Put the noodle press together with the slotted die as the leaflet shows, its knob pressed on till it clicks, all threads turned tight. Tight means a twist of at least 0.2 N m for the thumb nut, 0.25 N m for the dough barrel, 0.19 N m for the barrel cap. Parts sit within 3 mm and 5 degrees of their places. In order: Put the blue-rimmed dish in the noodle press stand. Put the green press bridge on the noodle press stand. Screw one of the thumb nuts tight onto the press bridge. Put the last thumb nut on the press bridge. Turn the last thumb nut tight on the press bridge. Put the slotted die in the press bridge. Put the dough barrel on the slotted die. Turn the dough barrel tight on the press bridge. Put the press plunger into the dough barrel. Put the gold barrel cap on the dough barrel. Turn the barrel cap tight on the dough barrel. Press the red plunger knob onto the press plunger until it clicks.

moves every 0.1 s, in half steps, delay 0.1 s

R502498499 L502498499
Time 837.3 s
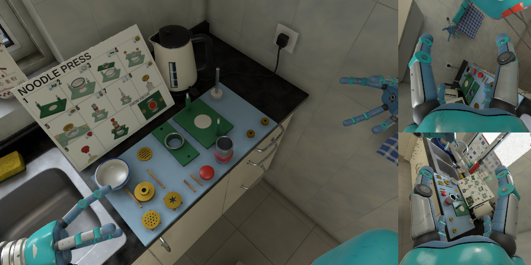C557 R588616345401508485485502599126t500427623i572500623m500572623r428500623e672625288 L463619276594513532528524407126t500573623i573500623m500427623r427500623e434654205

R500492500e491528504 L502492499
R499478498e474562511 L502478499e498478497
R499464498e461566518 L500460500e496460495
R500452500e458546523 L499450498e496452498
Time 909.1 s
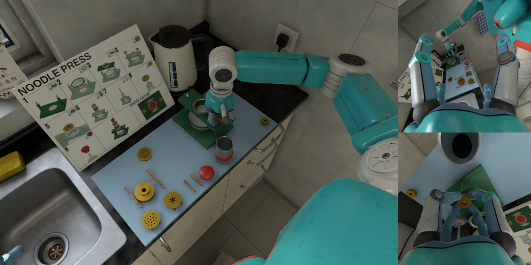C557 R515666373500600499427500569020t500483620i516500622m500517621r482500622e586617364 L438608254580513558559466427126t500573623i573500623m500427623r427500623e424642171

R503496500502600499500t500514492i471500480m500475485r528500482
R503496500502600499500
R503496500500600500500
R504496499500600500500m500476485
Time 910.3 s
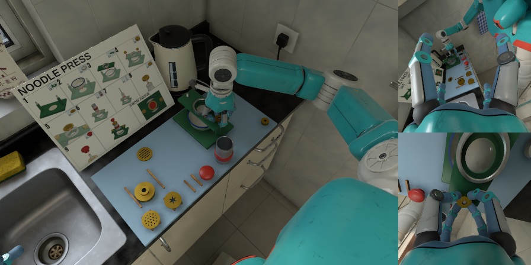C557 R515666373500600500597500524020t500483620i516500622m500517621r482500622e584626361 L438608254580513558559466427126t500573623i573500623m500427623r427500623e424642171

hold
Rt500509496i481500490m500485492r518500491
Rt500502499i496500499m500497499r503500499
Rt500499500i501500500m500501500r499500500
Rt500498500i501500500m500501500r499500500
Ri500500499
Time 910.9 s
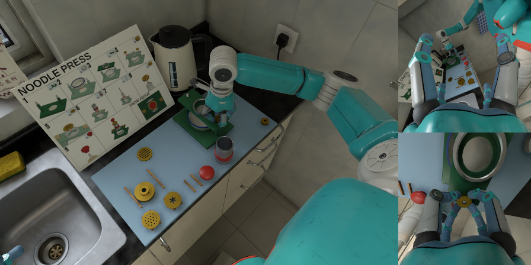C557 R515666373500600500598500521024t500481621i518500623m500518622r481500623e584626361 L438608254580513558559466427126t500573623i573500623m500427623r427500623e424642171

hold
R500498497500490500500t500501499r500500499
R500498497500464500500
R502498499500436500500
R502496499500408500500i498500499
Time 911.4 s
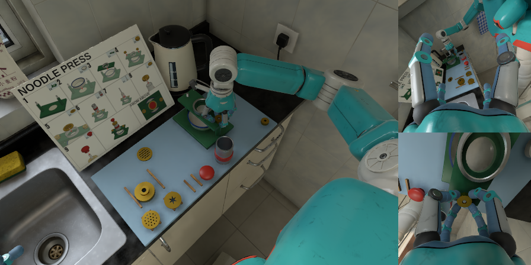C557 R516666373500600500596500527025t500480621i519500623m500519621r480500622e585625361 L438608254580513558559466427126t500573623i573500623m500427623r427500623e424642171

R500496497500390500500
R500498497500382500500t500502499
R502498499498380501500i497500498
R502498499498382501500t500501500
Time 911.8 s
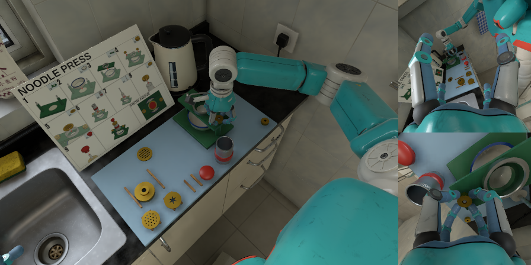C557 R515666373500600500544500590025t500481620i519500623m500519621r480500622e585621363 L438608254580513558559466427126t500573623i573500623m500427623r427500623e424642171

R502498499500382500500
R502496499500380500500i497500499
R502496499500390500500t500494503i501500501m500503502r502500502
R502498499500412500500
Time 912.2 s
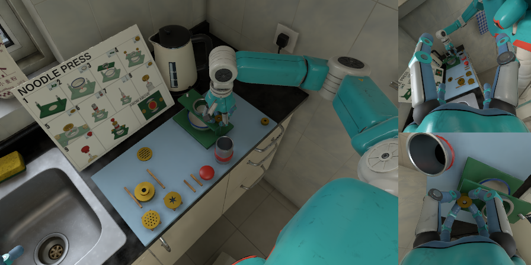C557 R515666373500600499458500591025t500481621i519500622m500519622r480500622e586617364 L438608254580513558559466427126t500573623i573500623m500427623r427500623e424642171

R502498499500438500500t500495502i502500501m500503501r503500501
R502496499500468500500i501500500
Rt500508498i489500496m500489496r511500495
Rt500516493i478500488m500478489r522500487
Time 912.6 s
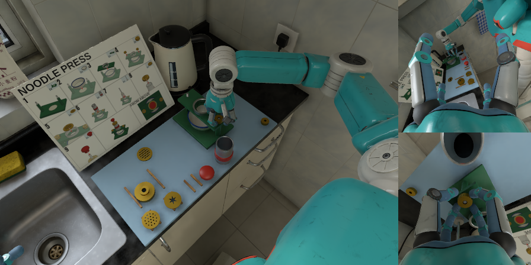C557 R516666373500600500421500561033t500475623i520500623m500522623r481500624e586616364 L438608254580513558559466427126t500573623i573500623m500427623r427500623e424642171

Rt500522488i469500480m500469481r531500478
Rt500516490m500472482r530500479
R502496499501524502500t500515492i472500481
R502496499500564500500t500514492r529500480
